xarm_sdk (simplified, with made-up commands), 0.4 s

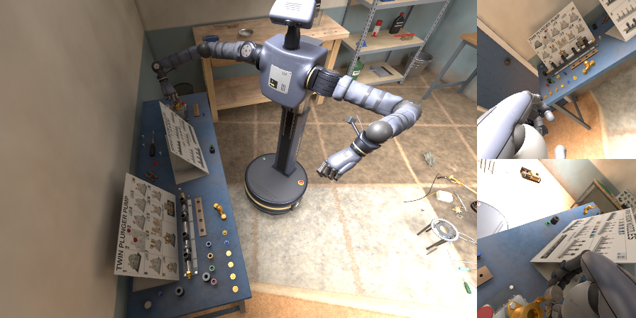R 396 -603 965, -1 0 -100, 26 97 0, 18, tips 14 30 124, 24 62 125, 6 64 125, -9 40 59, -21 40 53. L 419 460 1154, 0 0 -100, -88 48 0, 23, tips 17 -21 106, 16 -73 108, 6 -44 74, -10 -40 66, -21 -39 60. Base. Camera 998 564 1860, -45 -45 -77, -68 73 -4
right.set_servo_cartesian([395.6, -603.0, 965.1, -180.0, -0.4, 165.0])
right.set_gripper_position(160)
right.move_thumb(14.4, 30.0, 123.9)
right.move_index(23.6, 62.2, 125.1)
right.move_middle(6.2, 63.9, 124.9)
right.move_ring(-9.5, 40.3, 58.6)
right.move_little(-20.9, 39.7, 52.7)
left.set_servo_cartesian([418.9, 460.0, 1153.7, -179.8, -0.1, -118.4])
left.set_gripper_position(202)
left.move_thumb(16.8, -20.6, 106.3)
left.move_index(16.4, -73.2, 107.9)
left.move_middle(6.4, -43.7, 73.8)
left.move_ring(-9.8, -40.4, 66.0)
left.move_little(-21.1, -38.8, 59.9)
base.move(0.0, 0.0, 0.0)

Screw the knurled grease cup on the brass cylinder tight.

right.set_servo_cartesian([394.8, -603.0, 964.8, -180.1, -0.3, 124.5])
right.set_gripper_position(23)
right.move_thumb(17.4, 49.8, 116.9)
right.move_index(22.5, 52.3, 121.9)
right.move_middle(6.1, 53.8, 120.8)
right.move_ring(-10.5, 41.3, 56.6)
right.move_little(-20.9, 40.5, 51.5)
left.set_servo_cartesian([419.0, 460.0, 1153.7, -179.8, 0.0, -118.4])
left.set_gripper_position(203)
left.move_thumb(16.9, -20.7, 106.3)
left.move_index(16.3, -72.7, 107.6)
left.move_ring(-9.8, -40.4, 65.7)
left.move_little(-20.9, -38.7, 59.9)
base.move(0.0, -0.1, 0.0)
